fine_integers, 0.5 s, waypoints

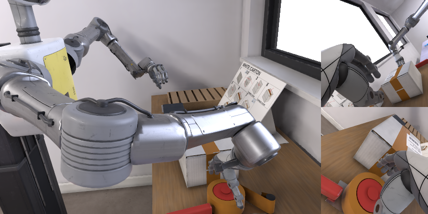R 608 -290 872, 0 0 -100, -15 99 0, 104, tips 8 -20 128, 25 125 127, 7 122 130, -11 122 127. L 476 333 1012, 24 -70 -68, -25 63 -74, 26, tips 15 -29 134, 25 -72 135, 6 -72 135, -11 -72 131. Base. Camera 429 -822 1365, 3 92 -38, 99 -7 -9
60805,-28992,87206,2323,-31298,-54,10370,762,-2010,12763,2474,12506,12684,672,12158,13004,-1092,12155,12652,47643,33280,101248,-5012,27213,-12033,2615,1508,-2937,13405,2511,-7186,13546,641,-7159,13500,-1097,-7229,13147,0,0,0

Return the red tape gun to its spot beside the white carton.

59950,-29282,97319,1909,-31341,-23,10370,819,-1882,12845,2467,12107,12959,667,12186,13015,-1173,12184,12672,47607,33304,101251,-5019,27215,-12038,2615,1527,-2891,13393,2510,-7111,13546,639,-7164,13497,-1095,-7234,13144,3,5,3
